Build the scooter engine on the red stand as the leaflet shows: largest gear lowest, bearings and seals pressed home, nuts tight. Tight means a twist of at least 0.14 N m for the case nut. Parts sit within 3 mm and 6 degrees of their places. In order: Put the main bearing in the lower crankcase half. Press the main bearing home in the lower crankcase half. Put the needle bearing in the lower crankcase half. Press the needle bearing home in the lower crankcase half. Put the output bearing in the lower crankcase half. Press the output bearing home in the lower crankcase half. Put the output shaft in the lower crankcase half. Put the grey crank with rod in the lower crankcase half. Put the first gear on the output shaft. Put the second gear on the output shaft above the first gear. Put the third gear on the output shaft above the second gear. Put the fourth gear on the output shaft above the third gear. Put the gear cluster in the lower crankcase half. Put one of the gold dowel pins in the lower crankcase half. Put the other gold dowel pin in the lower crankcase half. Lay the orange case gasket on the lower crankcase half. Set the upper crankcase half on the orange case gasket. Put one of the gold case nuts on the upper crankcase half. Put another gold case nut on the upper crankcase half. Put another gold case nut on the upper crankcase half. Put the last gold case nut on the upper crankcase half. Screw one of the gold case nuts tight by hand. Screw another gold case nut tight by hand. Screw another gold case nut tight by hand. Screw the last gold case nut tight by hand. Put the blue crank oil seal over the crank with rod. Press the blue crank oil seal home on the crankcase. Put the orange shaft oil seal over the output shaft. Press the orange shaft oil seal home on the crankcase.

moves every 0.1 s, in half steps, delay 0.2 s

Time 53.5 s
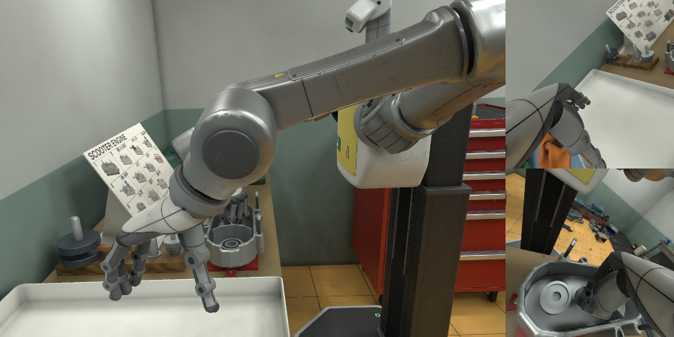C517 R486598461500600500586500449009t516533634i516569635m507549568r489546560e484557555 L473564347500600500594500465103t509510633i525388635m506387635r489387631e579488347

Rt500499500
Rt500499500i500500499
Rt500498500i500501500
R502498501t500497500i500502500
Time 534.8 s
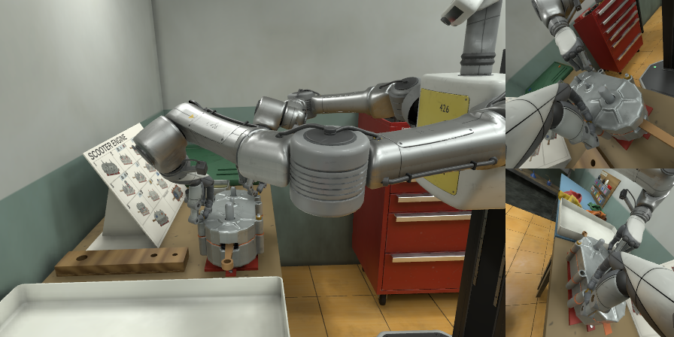C517 R502582476501600501437501422000t518539622i519563623m507547570r489546561e548538578 L469583439499600500455499411000t518460621i519438623m507452569r489455561e526531368

R501498498500538503500 L502496504498538499500t500501500
R503500497502510501500t500500499i500501500 L504498501t500500499i500500499
R503498497t500499500i500502500 Lt500501499i500499499
Rt499497500i499504500 Lt499503500i499497500
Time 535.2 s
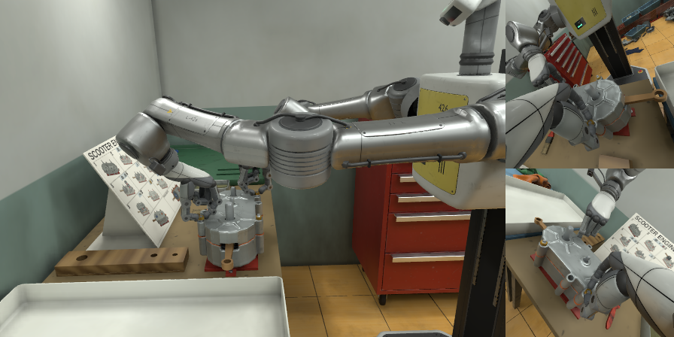C517 R502582476499600499405499470002t517537622i519564624m507547571r489545563e543546571 L469582440500600501413500450002t518463622i520436623m507452571r489456562e521530390

Rt499497500
R503500500500498500500 Lr500500501
R504500498501466498500m500500504r500499504 L504498498500468500500t500501500i500499500m500501505r500501504e503500466
R504500498501422498500t500499501m500500506r500499506 L504498498500422500500t500501500i500499500m500500506r500501506
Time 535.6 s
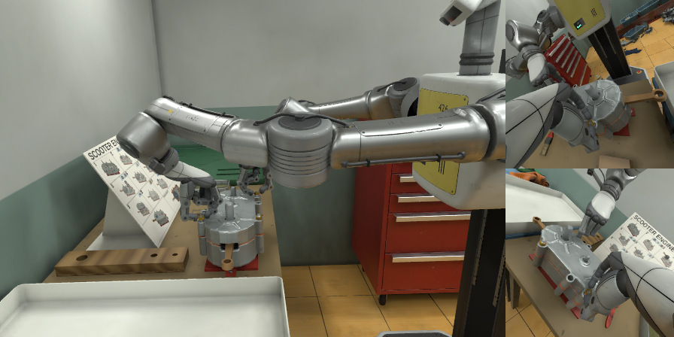C517 R502582476499600499405499470007t517534622i518568624m507547571r489545563e543546571 L469582440500600500413500450006t517465621i519433623m507452571r489456562e521530390

R501496498500394500500m500500506r500499506 L504498495500392500500t500501501m500500506r500500506
R501494498499384502500m500501504 L504496495502384501500t500501501m500500504r500500504e537502366
R500496500499386502500m500500502r500500502 L503498497504386501500i499499501m500500503r500500503
R499496502497388500500m500500502 L503496497504388501500
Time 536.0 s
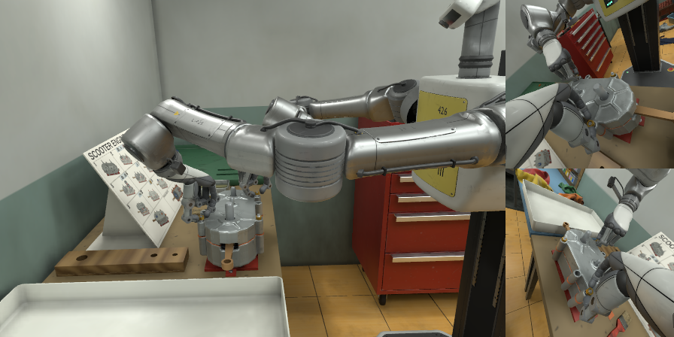C517 R502583476500600501436501423008t517533622i518569624m507546578r489543570e548538579 L469583440500600498453498412008t517467622i519432623m507453577r489457569e526530367

R498498499498392499500 L503500497503392503500
R500494497498398499500 L503498500503398503500
R503496497498400499500t500503500i500498500e469508462 L506498502504400501500t500497500i500503500e520506465
R503496500498396499500t501505500i501495500e447518417 L506496502503398503500t501495500i501505500e510546482
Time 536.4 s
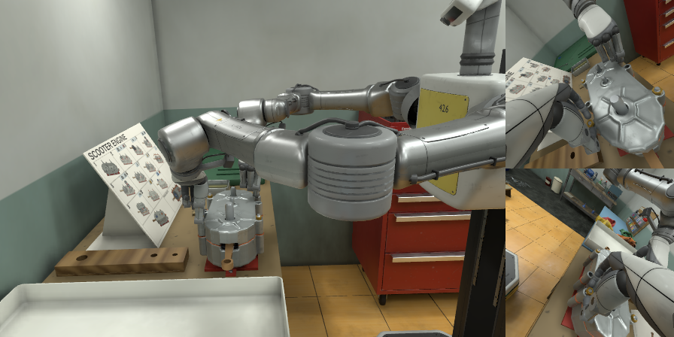C517 R502583476499600501509501400008t517533622i518569624m507546580r489543571e543532573 L469583439500600498530498405008t517467622i518431624m507453579r489457571e534525350

R501496498501390498500t501505500 L504498501502392504500t501495500i501506500
R501498496504386498500t501505500i500500499 L502498501502388504500t501495500i501506500
R503498497503394500500t501505500 L502498501500396503500t500499500i500501500
R504498498503434497500t500502499i500497499 L503498500500434503500t500495498i500504497r500500499
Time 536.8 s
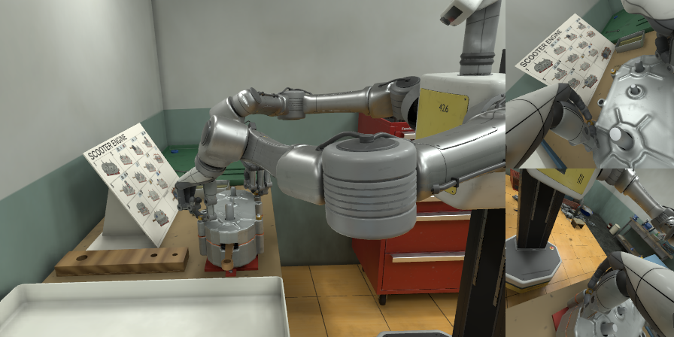C517 R502582476499600499575500434002t517537623i519565624m507546580r489543571e532535556 L469582439501600500587499451002t517463623i519436624m507453579r489457571e534533350

R505500497503486497500t500505497i501492498m500500498r500500498e490496475 L503498500499484502500t501492497i501507496m500500497r500500497
R505500497503546500500t501509496i502489496m500500496r500500497 L504498498497546500500t501489496i502509495
R504498498502590501500t501510497r500500497 L503498497498590499500t501491497i502508496m500500496r500500497
R503498500500606500500t501510497i501493497m500500497r500500497e541502586 L503498497500606500500t500492497i501508496m500500497r500500497e519468466
